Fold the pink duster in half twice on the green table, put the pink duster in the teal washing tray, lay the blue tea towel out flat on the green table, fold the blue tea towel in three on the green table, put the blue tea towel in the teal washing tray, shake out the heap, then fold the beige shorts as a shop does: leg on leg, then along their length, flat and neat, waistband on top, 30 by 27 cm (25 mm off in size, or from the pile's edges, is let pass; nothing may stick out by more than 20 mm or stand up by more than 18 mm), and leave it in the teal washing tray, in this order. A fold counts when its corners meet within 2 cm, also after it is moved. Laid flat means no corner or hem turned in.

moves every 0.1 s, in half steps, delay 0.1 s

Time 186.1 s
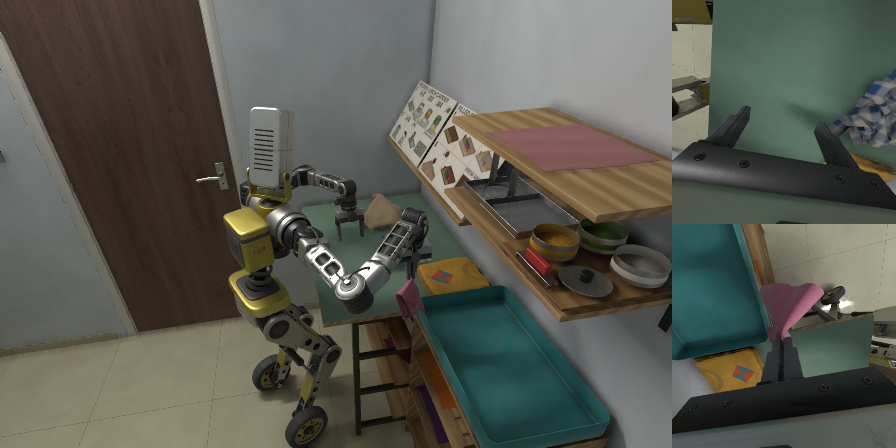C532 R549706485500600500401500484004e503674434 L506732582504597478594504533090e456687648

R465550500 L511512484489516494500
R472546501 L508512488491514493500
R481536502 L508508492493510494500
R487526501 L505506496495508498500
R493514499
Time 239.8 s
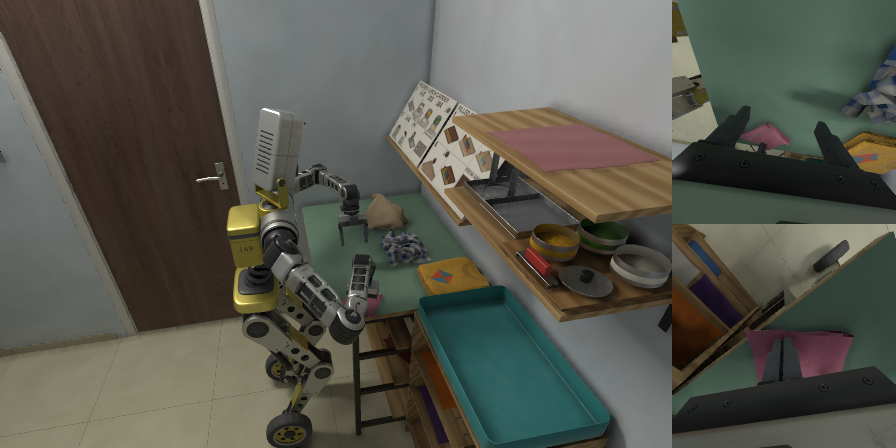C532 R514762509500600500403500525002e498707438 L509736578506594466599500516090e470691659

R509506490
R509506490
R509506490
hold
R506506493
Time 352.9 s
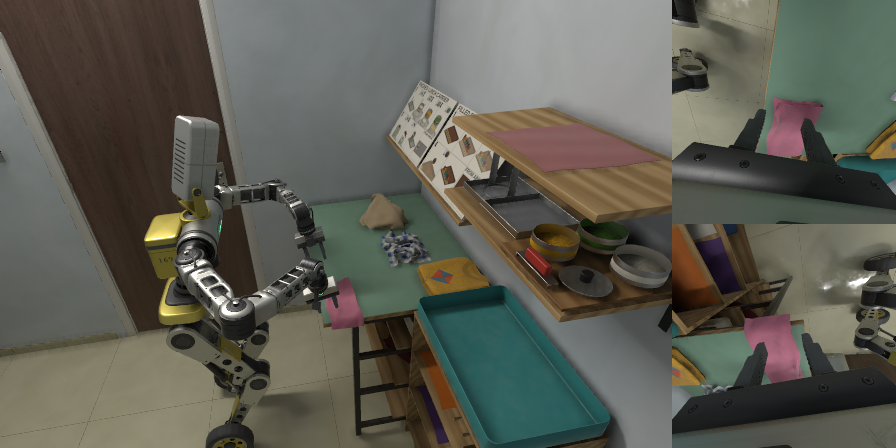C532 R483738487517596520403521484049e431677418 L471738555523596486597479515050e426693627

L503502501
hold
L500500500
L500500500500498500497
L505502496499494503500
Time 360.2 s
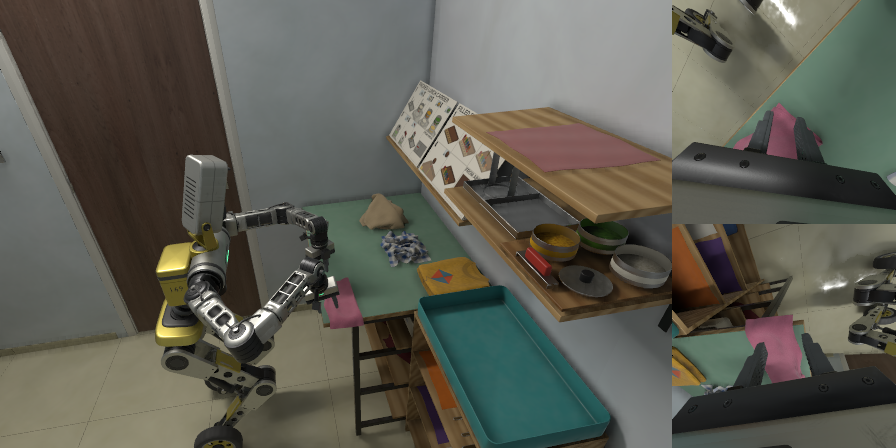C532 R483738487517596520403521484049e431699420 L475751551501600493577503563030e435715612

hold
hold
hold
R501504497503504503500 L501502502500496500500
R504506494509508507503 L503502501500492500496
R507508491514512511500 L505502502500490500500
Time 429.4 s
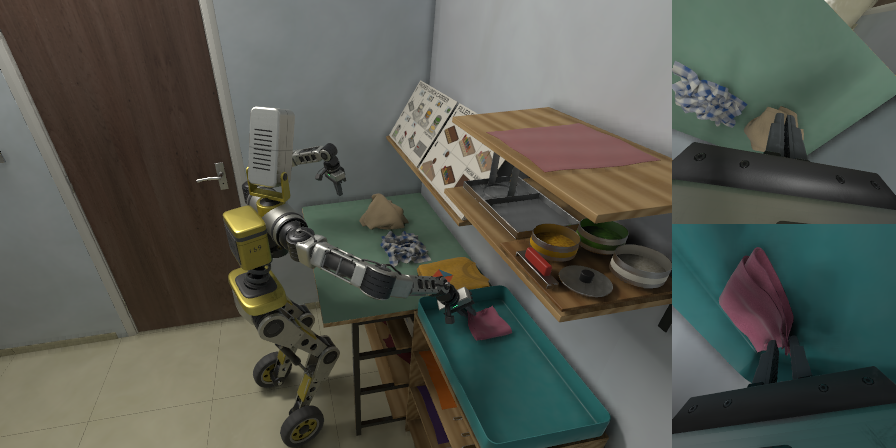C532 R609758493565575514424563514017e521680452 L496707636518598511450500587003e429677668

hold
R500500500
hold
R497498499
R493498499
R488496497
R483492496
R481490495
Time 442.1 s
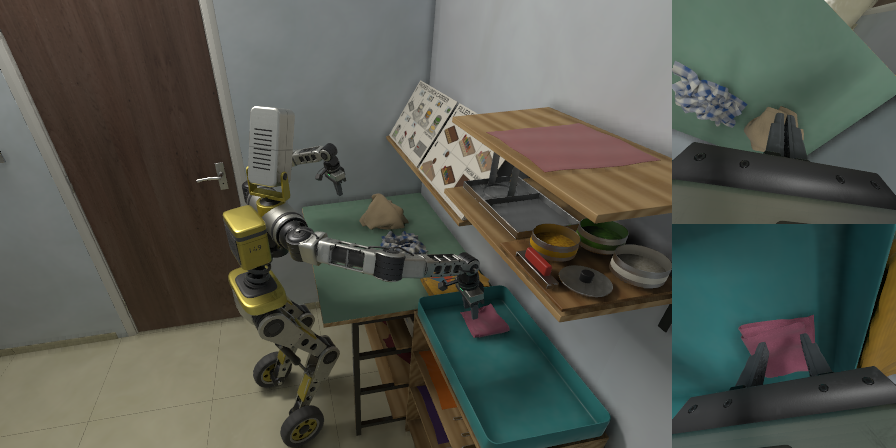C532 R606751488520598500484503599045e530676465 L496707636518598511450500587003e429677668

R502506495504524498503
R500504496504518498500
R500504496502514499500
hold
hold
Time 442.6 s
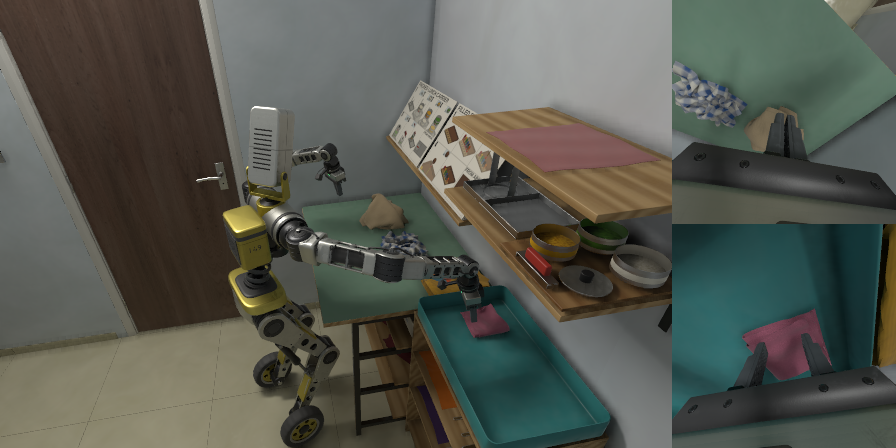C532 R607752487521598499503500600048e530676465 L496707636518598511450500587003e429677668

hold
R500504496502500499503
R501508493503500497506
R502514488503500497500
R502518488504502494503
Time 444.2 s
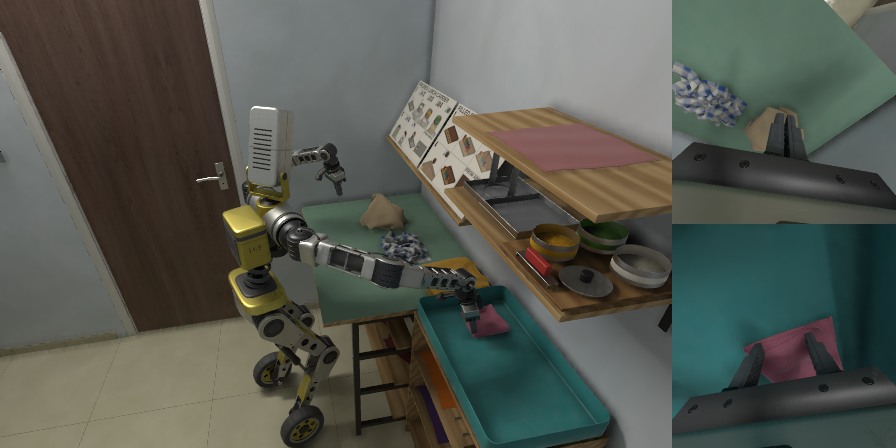C532 R607761484527596503503496600057e529680463 L496707636518598511450500587003e429677668

R499506503
R497506503498498501504
R497506503500496500500
R497506503501496502504
R498506505501496502500
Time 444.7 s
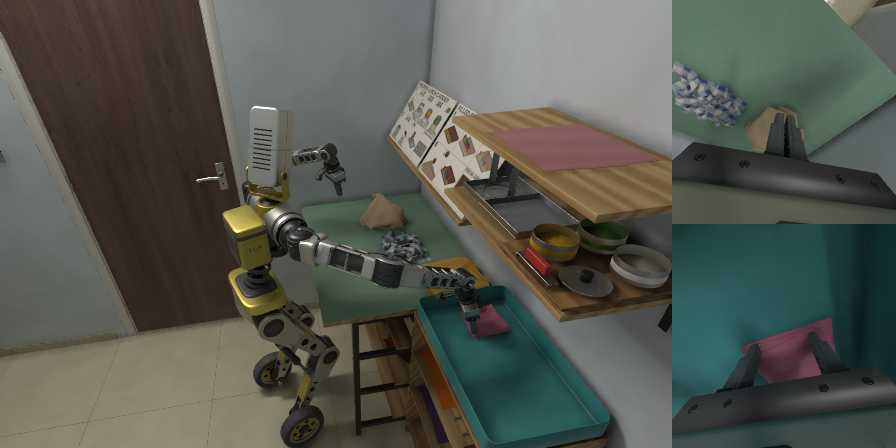C532 R607761485527596504501496600070e529681463 L496707636518598511450500587003e429677668

R498508505500496500500
R495506504500496500500
hold
R498506501501498502500
hold
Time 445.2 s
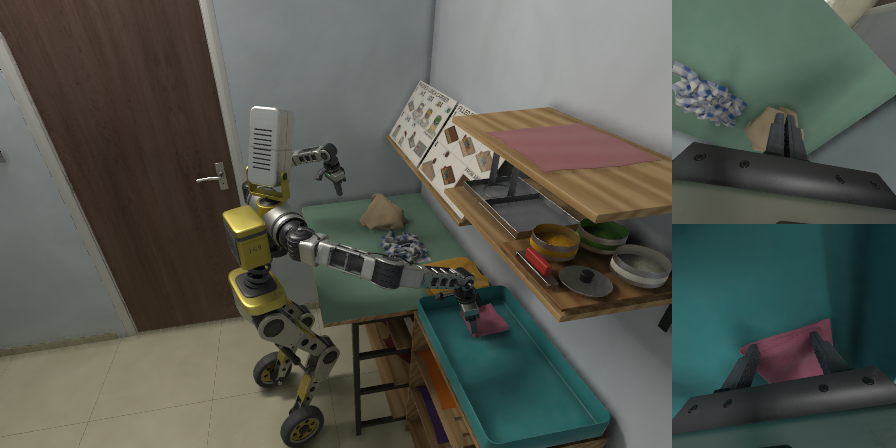C532 R607761486527596504498497600070e529680462 L496707636518598511450500587003e429677668

hold
R498502501
R498496501
R498486501
R500478500e498484496 Le499500498
R500474500
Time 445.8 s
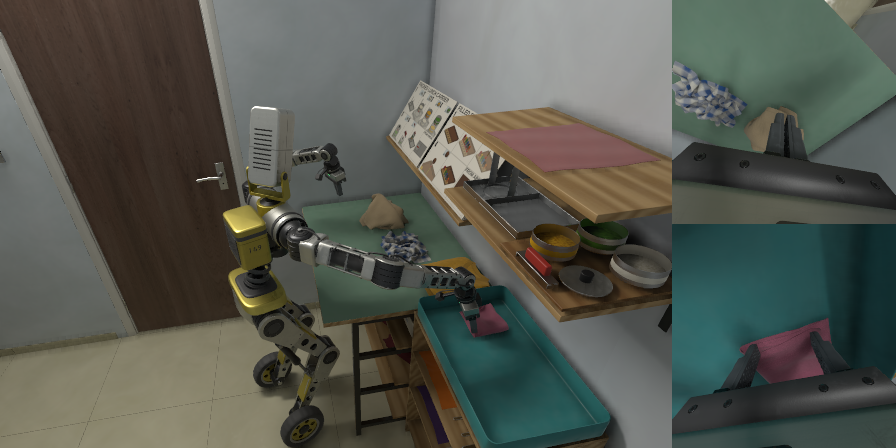C532 R606760486526597504497496600071e529680462 L496707636518598511450500587003e429677668

R501474502
R499474503500502500500
R499476503
R499482503
R499490503
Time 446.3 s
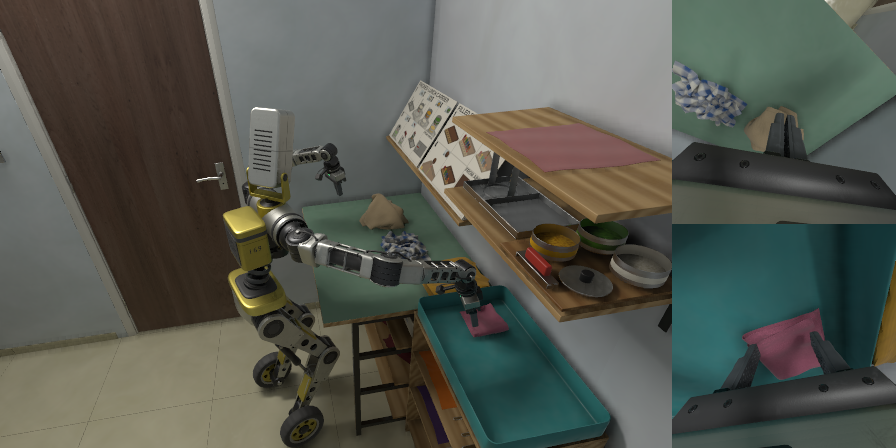C532 R606753487526596504498496600071e528677461 L496707636518598511450500587003e429677668

hold
R500498500
hold
hold
R496482500498498501495 L502502499497502499500
R488462498499498503484 L506506499496504500500
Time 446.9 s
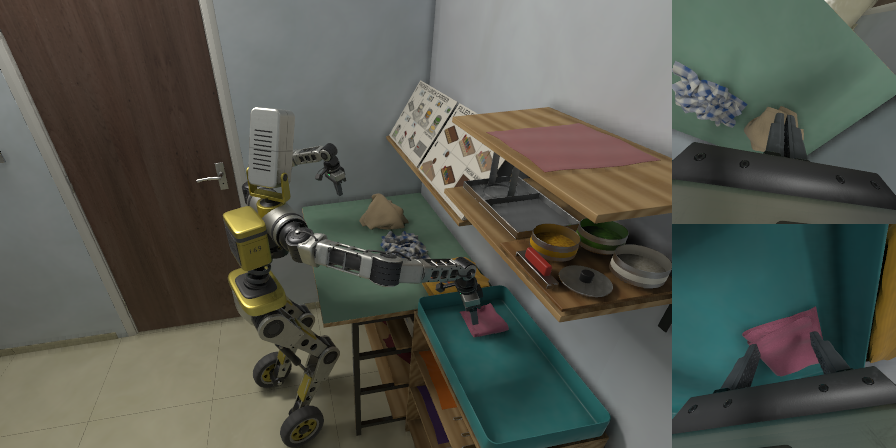C532 R606751487526596504498496600071e528676460 L496707636518598511450500587003e429677668

R478444499499496503500 L508510499495504498500
R467438499499494503488 L514512496492506497500
R446440502499492503500 L521516498495510498500
R430450504497490503491 L529520496497512499500
R422462510497490503500 L534522494499510498500
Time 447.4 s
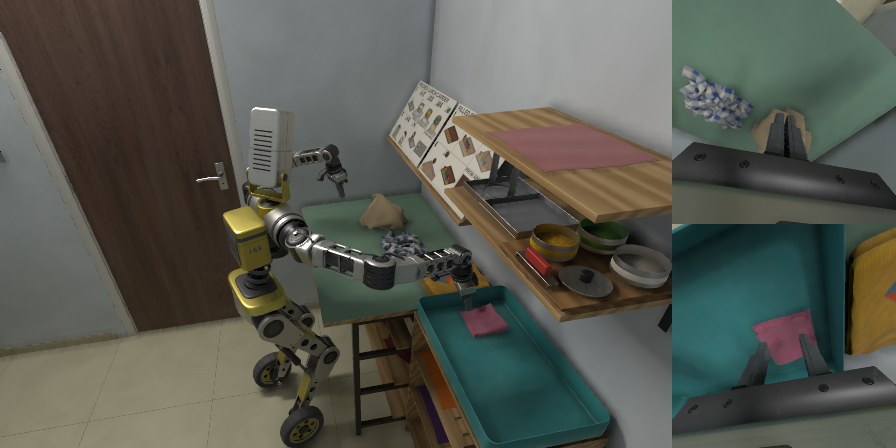C532 R598737487524597504494497600043e521673452 L499710636520598504455505589003e429679668

R418472516497490503491 L536520493501510497500
R415482526497490503500 L537522490504510498500
R417488536497492503493 L540524491504510498500
R423496549497494503500 L538524492501508497500
R430500559499498503495 L534524494502508499500
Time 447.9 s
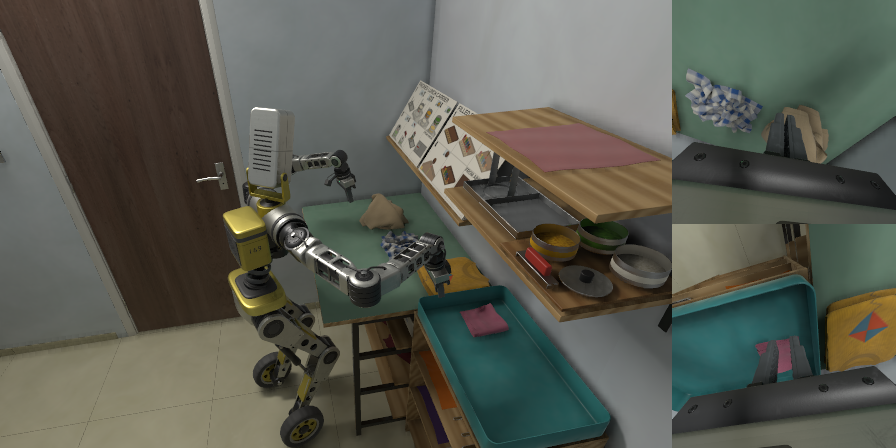C532 R576730493522598503485500599018e511677442 L509716634522598503464505593003e437682666

R437502566e508486509 L532522493504508498500
R443502570501500502496 L528522494504506498500
R450500576 L526522495501506497500
R456502580 L527522493499506498500
R464500583 L530522494502506499500
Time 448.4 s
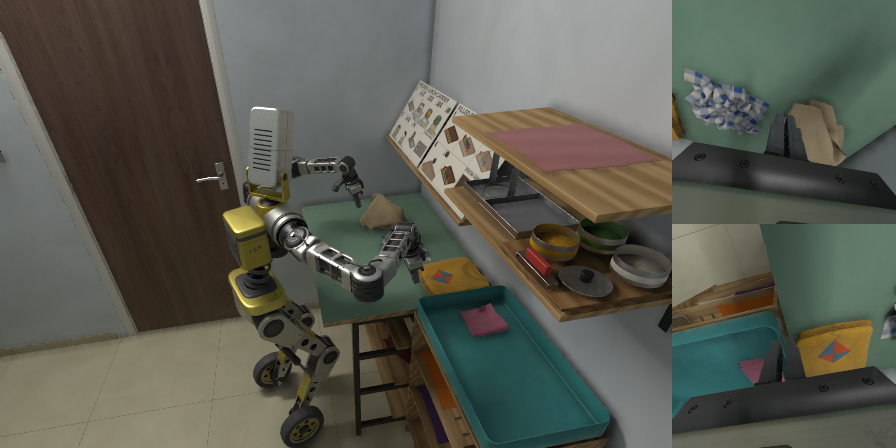C532 R559729511521598503484501599007e515673445 L518722632523597504471503596003e443684663

R472500586e548464560 L532524493502506499500
R476504587e548464571 L534526492502506499500
R480508589501500497503e545470574 L536526493502508499500
R482512589501500497503e541476580 L538526492502508499500
R484514588 L538526492502508499500
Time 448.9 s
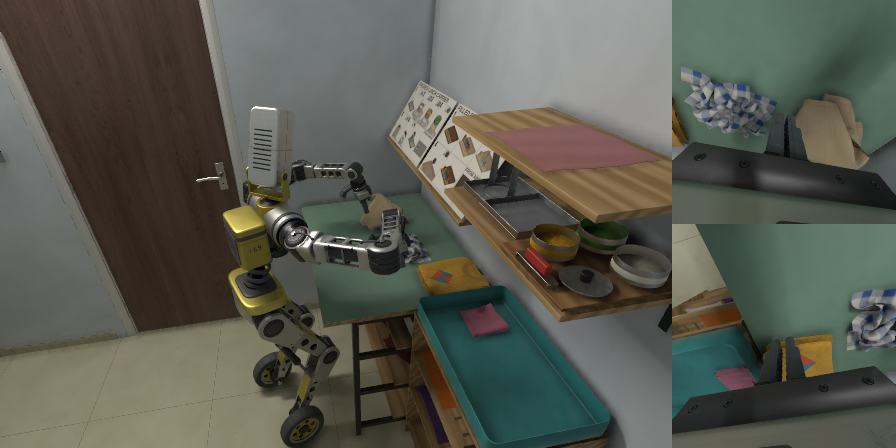C532 R552731535522598503484501599009e528665463 L527729630524597504477502597003e449687659

R485518587501500497497 L537528490503508501500
R485522587 L535530491503506501500
R486528584 L534534492502504499500
R489532581502498499500 L530538494502504499500
R497538569e510510574 L526536495
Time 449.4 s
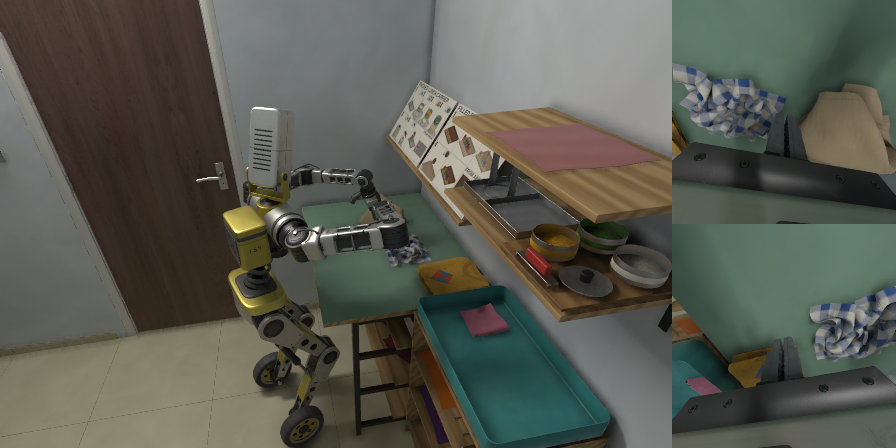C532 R547736558523597503484501599004e537663488 L537737628523597504483500598003e457690653

R501538558502500499500 L522534495
R503534542 L515528495499500498500
R502524530 L510520498
R502512514
R500504504 L502502499
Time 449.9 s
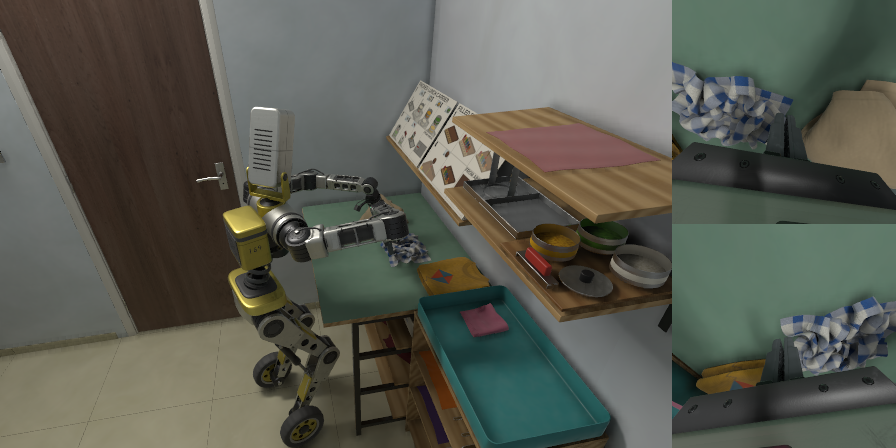C532 R547745573524597504484500599004e538667503 L542745626524597504484500599003e461693649

L500500500
hold
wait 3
L499500498
hold
hold
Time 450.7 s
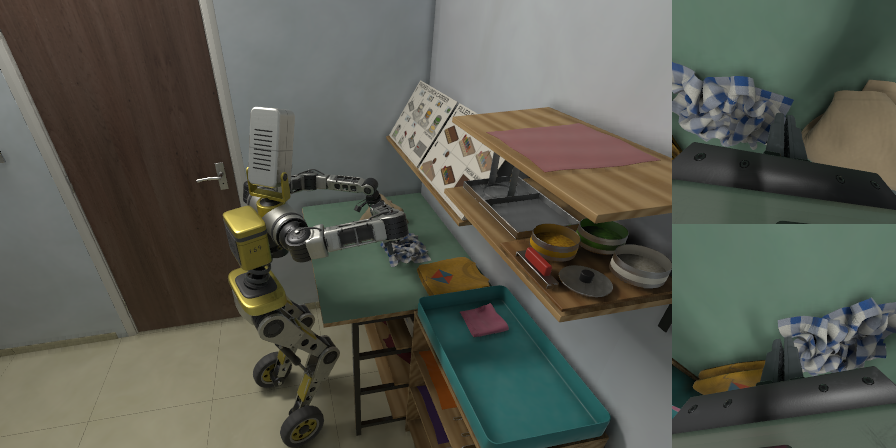C532 R547746573524597504484500599004e538667504 L542746626524597504484500599003e461694648

hold
R501500502 L499500503 B500500499
R502500504 L500500504 B499500498
R501500506500498500500 L500500504500498500500 B498500496
R501500508 L499500507 B498500493
R502500510500498500500 L498500512500498500500 B498500490
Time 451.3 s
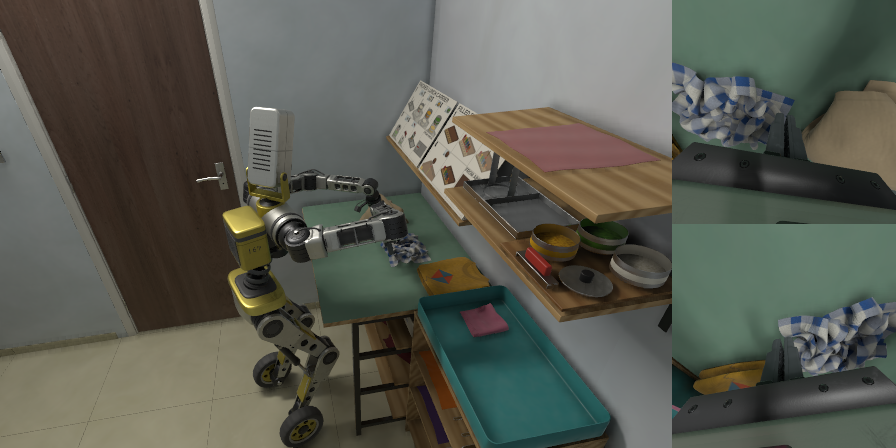C532 R547746573524597504484500599004e538667504 L542746626524597504484500599003e461694648

R504500514500498500500 L497500514500498500500 B497500489
R503500518500496500500 L496500517500496500500 B496500487
R501500523500496500500 L494500522500496500500 B495500485
R503500527500496500500 L494500527500494500500 B495500483
R503500532500494500500 L493500529500494500500 B495500481
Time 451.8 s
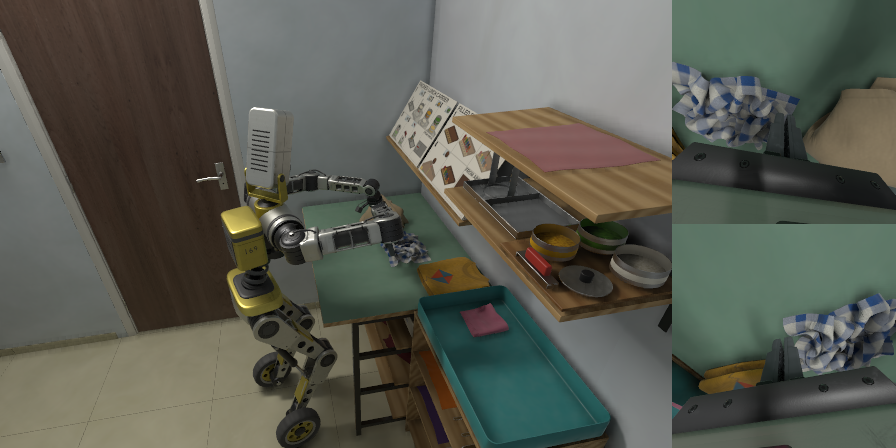C532 R548746571524597503486500599004e534668501 L544746624524597503486500599003e463694647

R504500533500492500500 L490500533500494500500 B495500480
R503500536500492500500 L489500535500492500500 B494500479
R501500539500492500500 L488500538500492500500e484492518 B493500478
R501500543500492500500 L486500539500492500500 B493500477
R502500545502492499500 L486498543500492500500 B494500477
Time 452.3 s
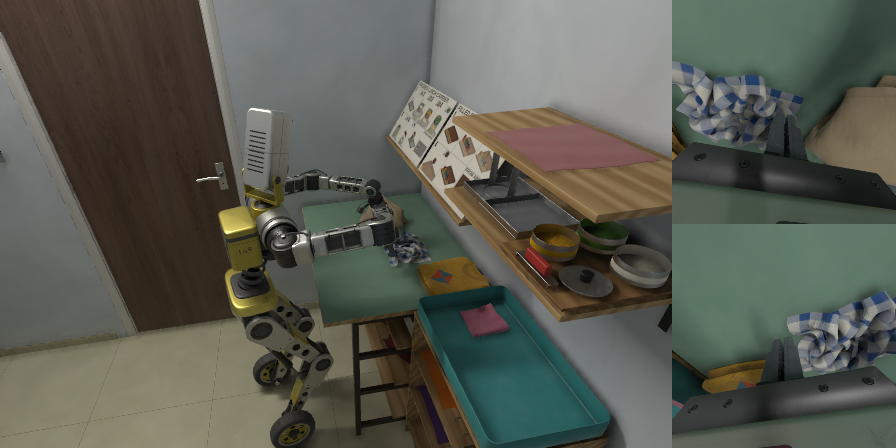C532 R548746569524597503487500599004e528670500 L545746622524597503487500599003e464693647

R502500545502490499500 L486500543500490500500 B494501477
R502500545500490500500 L486500543500490500500 B493501477
R502500545500492500500e493500544 L484500544500490500500 B493500477
R502500545500492500500e493504544 L484500544500492500500 B494500478
R504498544500490500500e493508540 L485500541500492500500 B494500478
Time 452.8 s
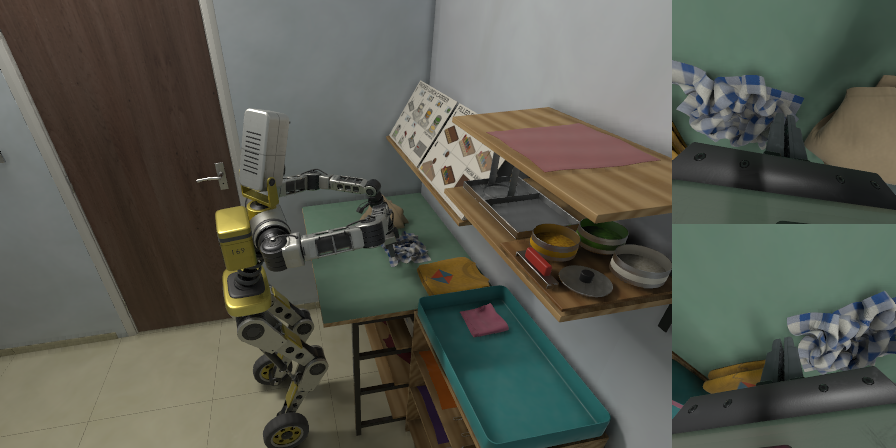C532 R548746569524597503487500599004e520671500 L545746622524597503487500599003e465693648

R501500543500490500500 L485500541500490500500 B494500479
R500498541501492497500 L484500539500490500500 B494500480
R500500539501492497500 L486500539500492500500 B495500482
R500502539500492500500 L486500539500494500500 B495500483
R499502538500492500500 L485500535501494502500 B496500485
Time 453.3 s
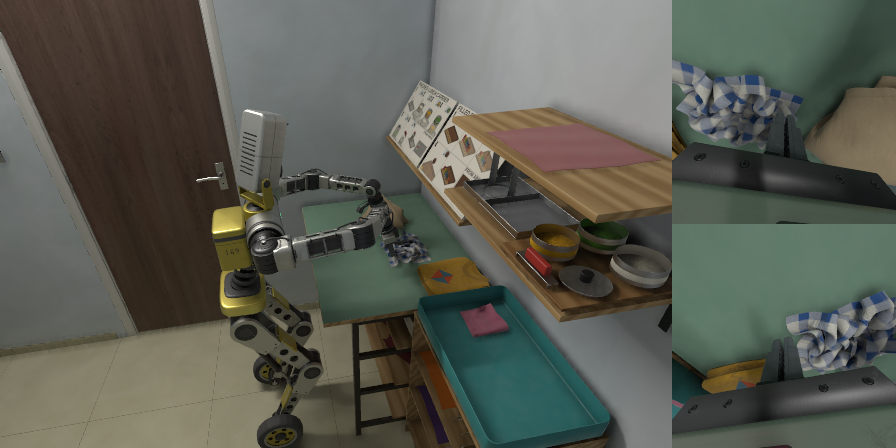C532 R548746570524597503486500599004e512674502 L544746623524597503486500599003e464693648

R499500533500492500500 L485502531501492502500 B496500487
R499498529500494500500 L489502529500492500500 B497500489
R498500525500496500500 L490500526 B497500491
R499500522500496500500 L490498522500496500500e488492512 B498500494
R499500518500496500500 L492500517500496500500e488490512 B499500496
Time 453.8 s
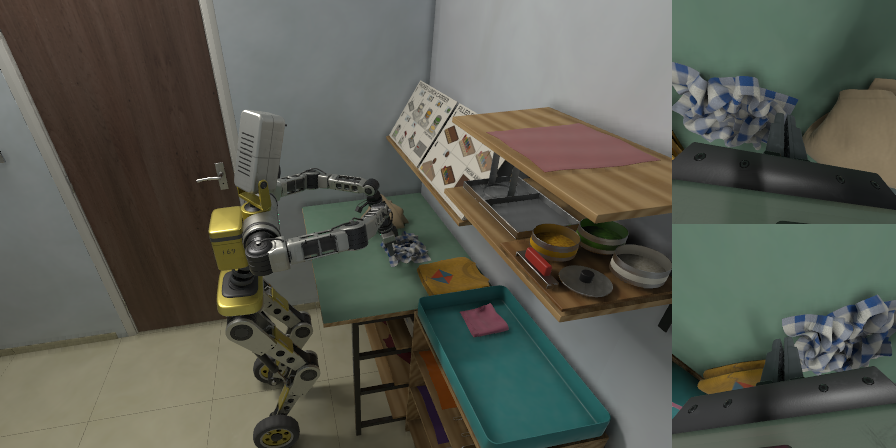C532 R548746572524597503485500599004e507676505 L543746625524597503485500599003e463693650

R497500514 L493500514e491496508
R498500510500498500500 L493502509500498500500
R499500507 L494500507
R498500505 L497500503
R499500503
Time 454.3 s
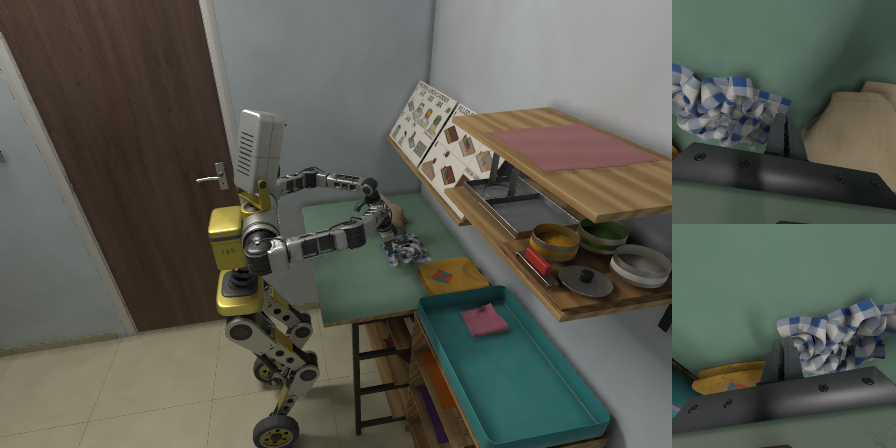C532 R547746574524597504483500599004e505677508 L541746627524597504483500599003e461692652

hold
hold
R501506502 L504508500
R503514501501500502500 L509516500
R505522502 L512522502499500503500
R505528502499500503500 L514526503500500504500
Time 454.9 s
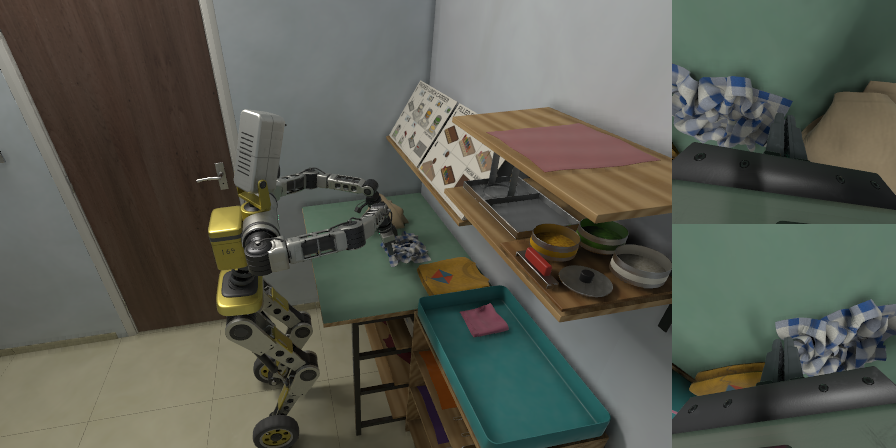C532 R548748575523597504483500599004e505678509 L543748627524597504484500599003e462693651

R507532501499500503500 L516532502500500504500
R509534500500500504500 L515536504499500503500
R510534502 L514536503
R511536504 L512534502
R510532502 L509532500501500502500
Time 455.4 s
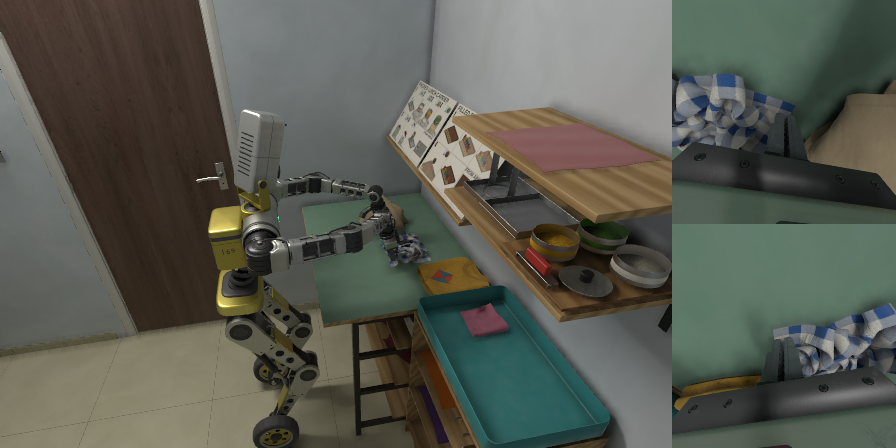C532 R550757575520598503483500599004e503685512 L547757628521598503484500599003e466696647

R507528501 L505528502
R504522500 L504522500
R500516500 L500516500
R498510501 L499510498
R498506501500500500497
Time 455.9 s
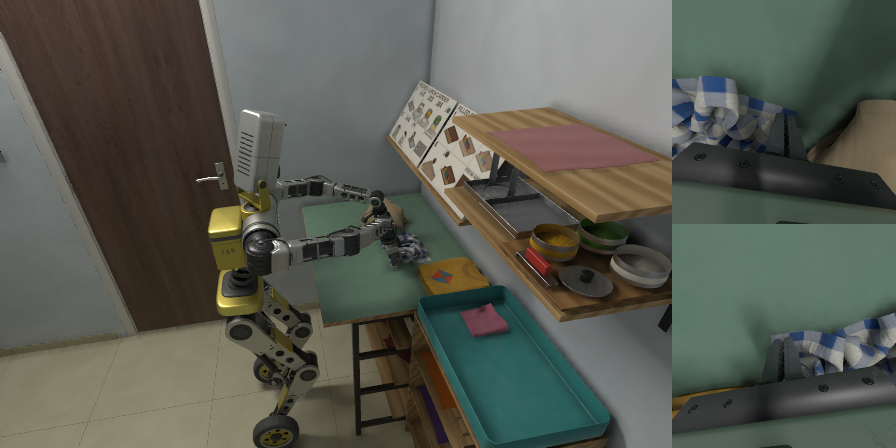C532 R551763575521598504483500599004e501690515 L548763628520598504484500599003e467699644

hold
R500506500500500500506
hold
hold
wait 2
R494506492499500503500 L490506498
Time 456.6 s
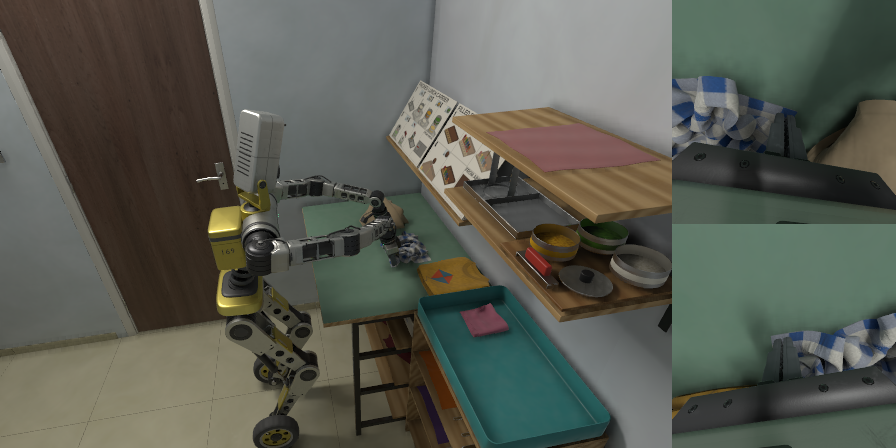C532 R551763576521598504483500599002e502690515 L548763628521598504484500599003e467699644

R486506482 L481506497
R479506472499502503500 L471506498499500503500
R474506465e519482454 L463506496500500504500
R468506462498500505500e518480455 L458506494500500504500
R465506461 L454506494498500505500
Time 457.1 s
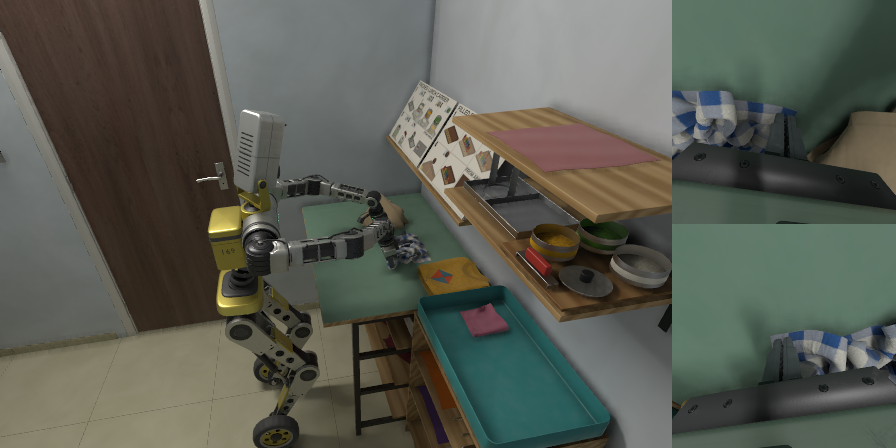C532 R547763571520598504484499599002e505687508 L543763627520598503484500599003e464699647

R464506461498500505500 L450506491498500505500
R462506462498500505500 L450506489501500506500
R460506463498500505500 L450506489501500506500
R460506463498500505500 L449506487
R460506463498500505500 L449506487498500505500e476494519
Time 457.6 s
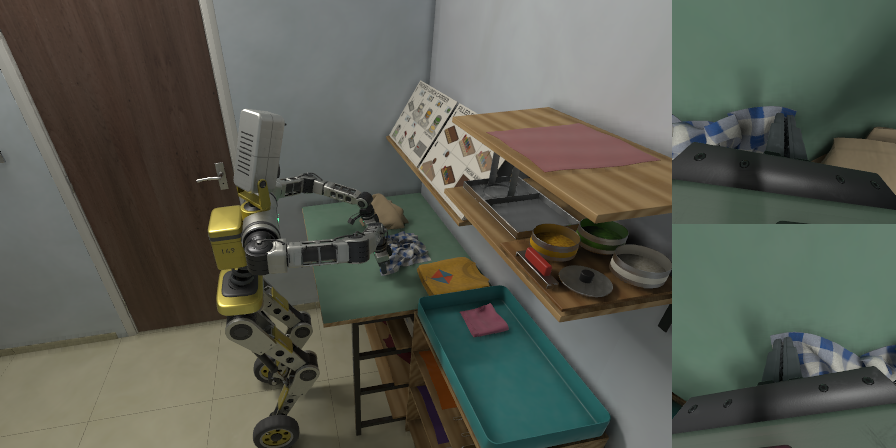C532 R538763562517598503484499599002e508683496 L531763625517598503484500599003e457699653

R460506463498500505500e504486463 L449506487499500507500
R460506463498500505500 L449506487499500507500
R460506463498502505500 L451506487
R460506463498502505500 L451506487501500506500
R460506463496500506500 L450506485499500507500
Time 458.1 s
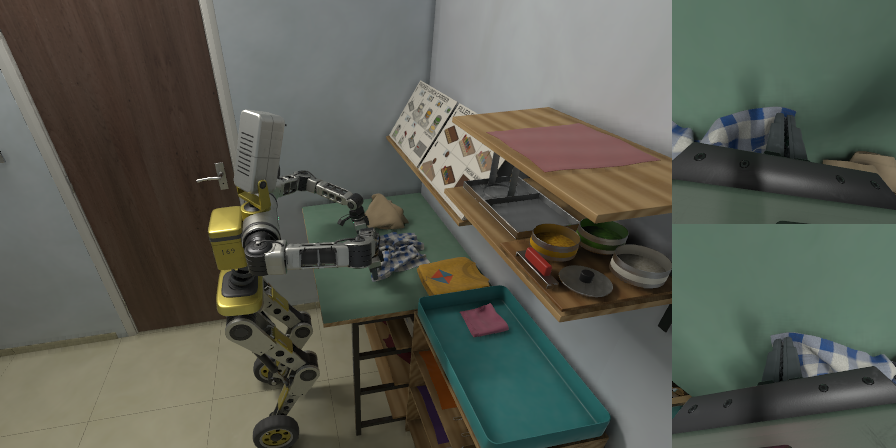C532 R528763553514599503484499599002e509680486 L519763622514599502484500599003e450698658

R460506463 L450506485
R460506463498500505500 L452506484498500505500
R463506466 L456506484501500506500
R469506470498500505500 L461506486501500506500
R474506474 L467506490
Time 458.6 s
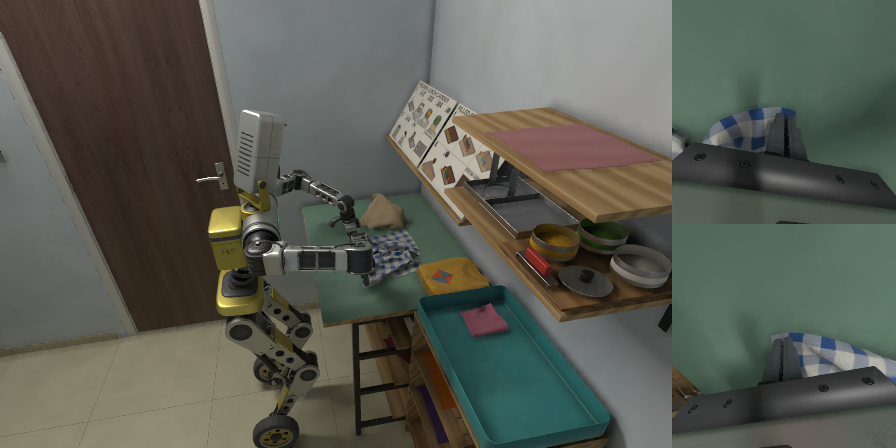C532 R519763544511599503484499599002e509679477 L507763618511599502484500599003e445697660

R480506480 L475506493
R488506488 L485506496
L490506498499500503500
hold
R496506495
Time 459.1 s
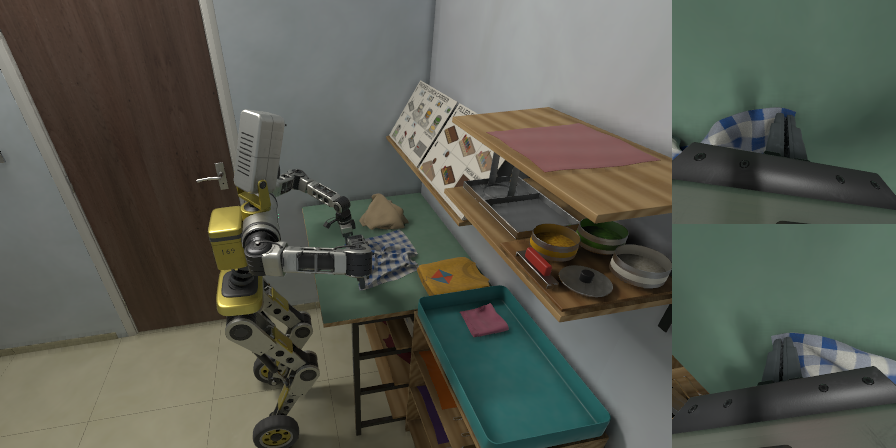C532 R515763541510600502484499599002e508679474 L503763616510599501484500599003e443697661

R495506493
R490506487499500503500 L488506503
R484506479e497496488 L480506504500500504500
R478506470497500503500e497494482 L470506506
R473506464498500505500e494496472 L465506509500500504500
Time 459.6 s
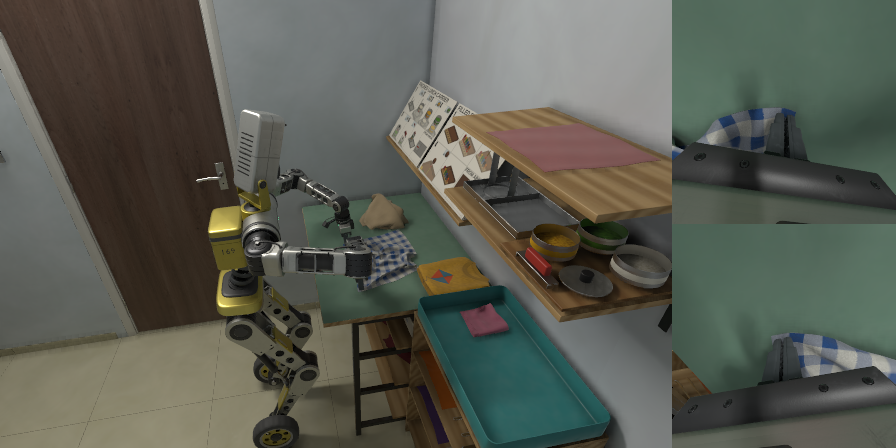C532 R513763538509600502484499599002e508678472 L500763616509600501484500599003e442697662

R467506460498500505500 L458506509501500506500
R465506459498502505500 L453506507501500506500
R461506460498502505500 L452506505501500506500
R457506462496500506500 L451506504499500507500
R455506463496500506500 L449506503499500507500
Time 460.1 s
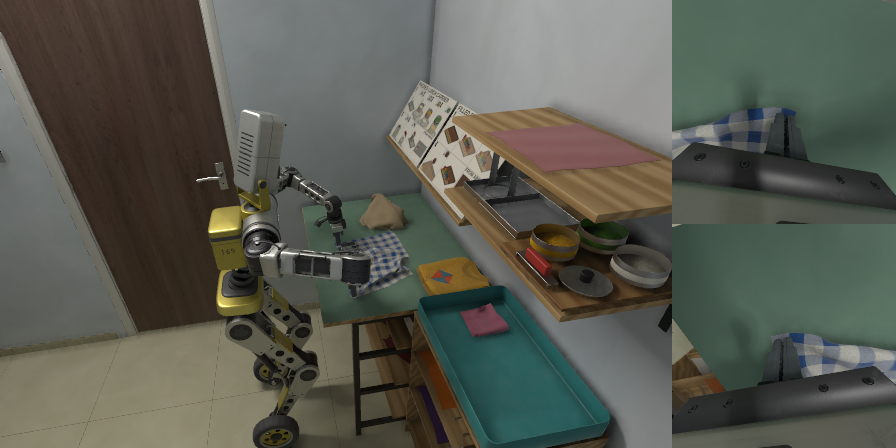C532 R505763529505600502484499599002e506677464 L490763618506600501484500599003e435695664

R457506466498500505500 L448506501499500507500
R459506470498500505500 L452506499501500506500
R461506475498500505500e495496489 L458506499501500506500
R467506479498500505500e496498491 L465506500
R474506485498500505500 L471506499500500504500
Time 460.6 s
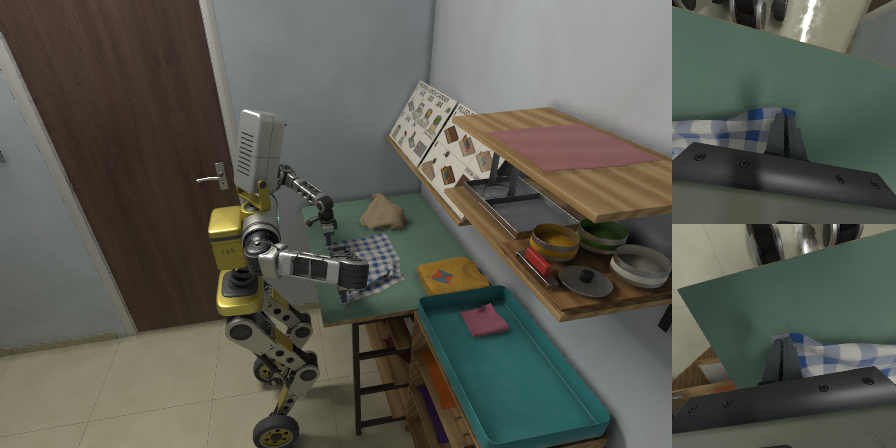C532 R495763522502600501484499599002e504677458 L479763618502600500484500599003e428693666

R484506489
hold
R494506496
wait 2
R493506490 L491506500
R491506484 L487506501
R489506481 L486506502
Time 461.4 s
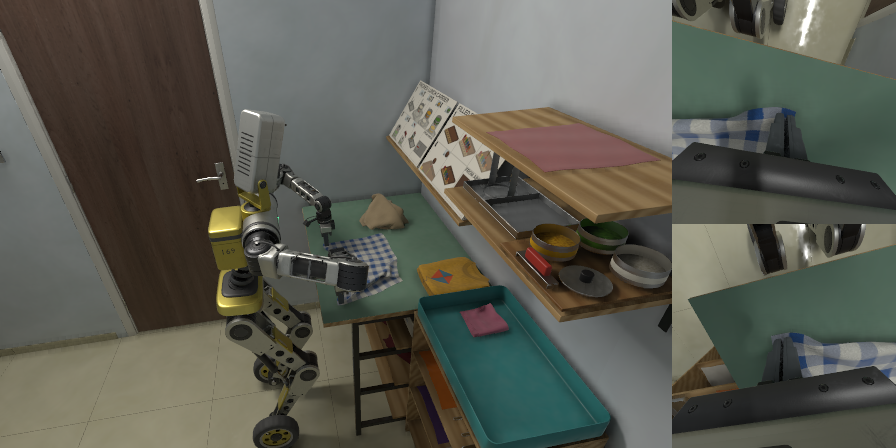C532 R493763521501600501484499599002e503677456 L477763618501600500484500599003e426692667

R488506477 L483506501
R486506473 L480506500
R484506474 L476506500
R479506476 L473506499
R475506478 L472506497
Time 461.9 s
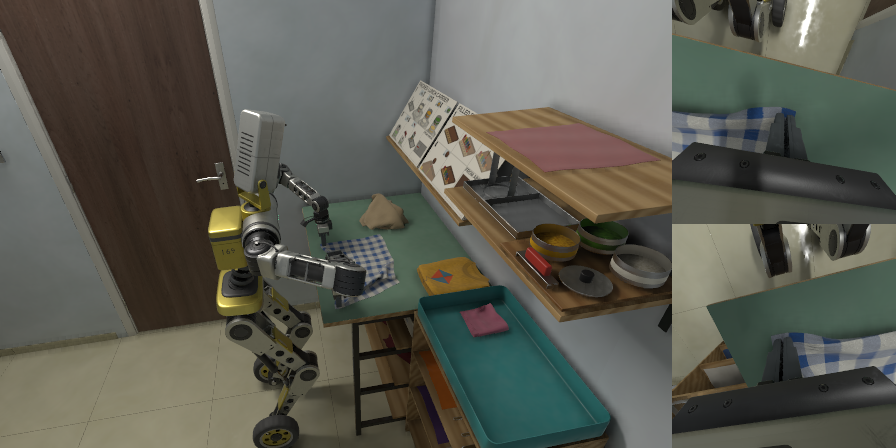C532 R490763516501600501484499599002e501677451 L474763618501600500484500599003e423691667

R474506481 L470506496
R473506483 L470506496
R472506486 L471506498
R476506489 L473506499
R479506492 L478506499
